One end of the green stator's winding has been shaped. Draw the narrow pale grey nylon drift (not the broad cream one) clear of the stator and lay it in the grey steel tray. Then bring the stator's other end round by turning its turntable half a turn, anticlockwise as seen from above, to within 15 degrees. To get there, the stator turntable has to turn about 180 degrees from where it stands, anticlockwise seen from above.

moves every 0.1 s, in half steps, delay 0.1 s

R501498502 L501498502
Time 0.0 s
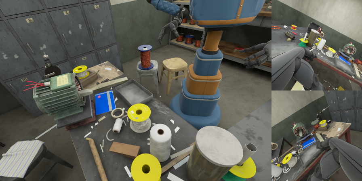C540 R545579472490550414405521523096t517487622i529606624m506607625r482607621e528527560 L638594414419548534536496593096t517513622i529394624m506393625r482393621e733556479

R500498500
R498498491499496504500 L502498501
R494498477497490510500
R490498462495486515500e501510490
R487498446494482521500e504516487
R484496435494476527500e500518479
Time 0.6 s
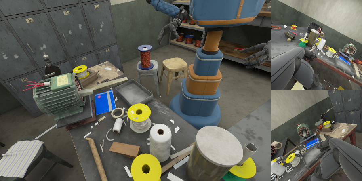C540 R544579465493547412402513515096t517487622i529606623m506607625r482607621e527529557 L638594414419548534536496593096t517513622i529394624m506393625r482393621e733556479

R479494423494470534500e495518474
R474492411496468541500e495520467
R468490403498468548500e497522462
R464488397500466556500e496522457
R458488396504466564500e493522452
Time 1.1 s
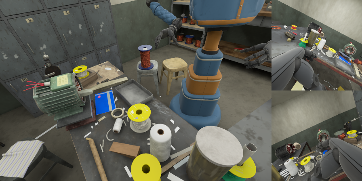C540 R536577441501543410404475486096t517487622i529606623m506607625r482607621e526535547 L638594413419548534536496593096t517513622i529394624m506393625r482393621e733556479

R448488395509468567500e493522448
R437490396514472573500e493518446
R427492401519476577500e492516441
R415492408525480576500e491512439
R402494417530484576500e492508437
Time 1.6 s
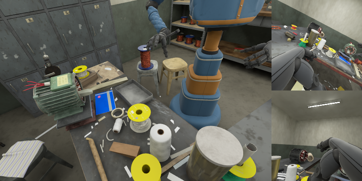C540 R519576412493554416447427457096t517487622i529606623m506607625r482607621e524540531 L638594413419548534536496593096t517513622i529394624m506393625r482393621e733556479

R392496428535488573500e493504433
R384500441538492570500e493500433
R380502456541494564500e493496433
R379506472544496555500e494494436
R383506486545498547500e496492436
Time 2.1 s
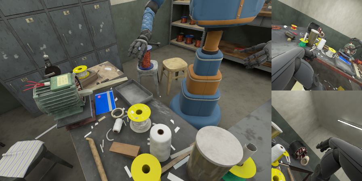C540 R486577395461566436502431427096t517487622i529606623m506607625r482607621e522539513 L638594413419548534536496593096t517513622i529394624m506393625r482393621e733556479

R392510499546498541500e497490439
R406510508545496532500e499488441
R418512517543498525500e497484447
R433512522539496518500e495482453
R449512525536494513500e496482457
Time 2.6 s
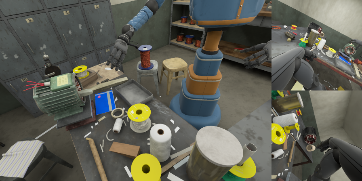C540 R459581397440572464522471407096t517487622i529606623m506607625r482607621e520535499 L638594413419548534536496593096t517513622i529394624m506393625r482393621e733556479

R463512525531494507500e499482462
R475510522526496504500e499484468
R484508518520496502500e499486475
R491504516516496503500e499488481
R497500512510496501500e500490485
